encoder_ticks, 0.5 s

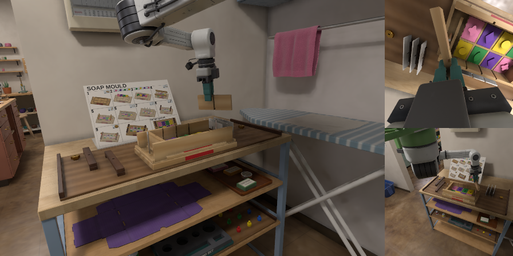R joints -39 77 95 98 -78 -82 89, 780 -121 1039, 3 -9 -100, -51 86 -10, 11. Torso joints 569. Base. Camera 25 407 1162, 83 -49 -26, -51 -86 -5
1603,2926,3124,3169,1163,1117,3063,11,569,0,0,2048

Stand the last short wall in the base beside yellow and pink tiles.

1536,2871,3152,3118,1106,1186,3523,0,569,0,0,2048
